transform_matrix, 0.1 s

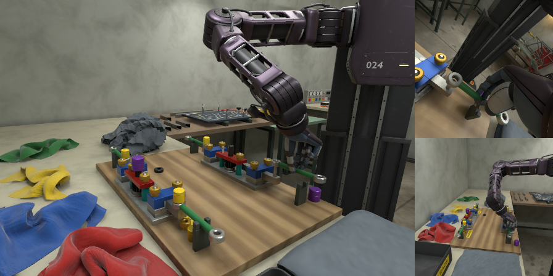R 312 -179 104, -1 -1 -100, -87 50 1, 7, tips 12 28 104, 20 48 106, 5 48 105, -8 35 47, -18 35 43. Base. Camera 928 -140 319, -89 -39 -25, -41 91 3
matrix: -0.497 -0.868 -0.014 0.312 -0.868 0.497 -0.006 -0.179 0.013 0.009 -1.000 0.104; gripper: 0.007; thumb: 0.012 0.028 0.104; index: 0.020 0.048 0.106; middle: 0.005 0.048 0.105; ring: -0.008 0.035 0.047; little: -0.018 0.035 0.043
base: 0.000 0.000 0.000

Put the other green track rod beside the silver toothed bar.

matrix: -0.497 -0.868 -0.014 0.312 -0.868 0.497 -0.006 -0.179 0.012 0.009 -1.000 0.101; gripper: 0.000; thumb: 0.014 0.040 0.101; index: 0.019 0.041 0.103; middle: 0.005 0.043 0.102; ring: -0.008 0.035 0.048
